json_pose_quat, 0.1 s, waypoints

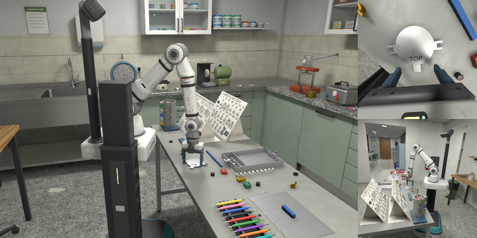R -14 -359 32, 0 0 -100, -23 -97 0, 87. Base. Camera -1371 -449 713, 95 11 -30, 12 -99 0
{"arm": {"position": [-0.014, -0.359, 0.032], "rotation": [0.000, 0.993, -0.115, 0.001], "gripper": 0.087}, "base": [0.000, 0.000, 0.000]}

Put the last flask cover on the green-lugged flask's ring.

{"arm": {"position": [-0.019, -0.357, 0.014], "rotation": [0.001, 0.993, -0.116, 0.000], "gripper": 0.038}, "base": [0.001, 0.000, 0.000]}
